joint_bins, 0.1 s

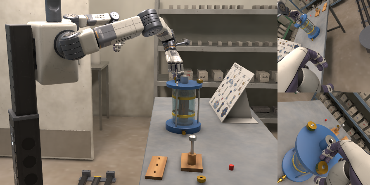R joints 108 12 -121 67 98 -105 148, 615 -178 249, 0 0 -100, -22 -98 0, 40, tips 15 19 124, 24 74 125, 7 74 125, -10 40 66, -22 40 58. L joints 110 53 -114 45 140 -102 -101, 565 457 332, 0 0 -100, 11 99 0, 39, tips 15 -20 125, 23 -73 125, 7 -74 125, -10 -40 66, -21 -39 59. Torso joints 734. Base. Camera -369 -1624 577, 46 86 -23, 88 -47 0

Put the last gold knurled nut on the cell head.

131 128 128 128 129 126 127 111 128 127 128 128 129 128 128 129 128 128 128 128 128 128 129 128 128 128 128 128 128 128 103 128 128 128 128 128 128 128 128 128 128 128 128 128 128 128 128 128 128 128
